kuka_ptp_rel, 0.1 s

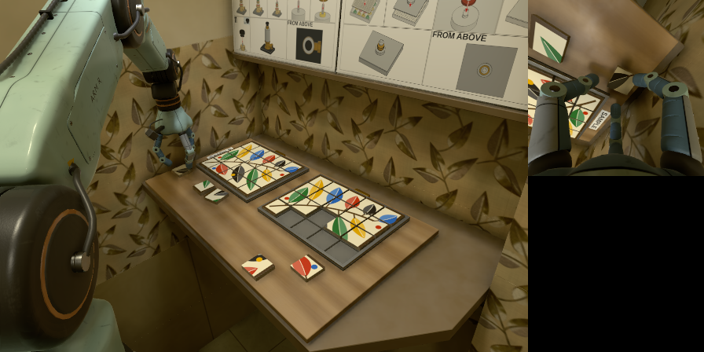R joints -37 56 59 -6 58 -32, 508 396 858, 0 0 -100, 31 95 0, 56, tips 0 -36 146, 31 18 146, -32 18 146. Torso joints 276. Base. Camera -68 -288 1294, 70 50 -51, 54 -84 -9

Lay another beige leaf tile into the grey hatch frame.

PTP_REL {A1 -0.24, A2 0.72, A3 -0.87, A4 -0.04, A5 0.18, A6 0.24}
GRIP(55.8)
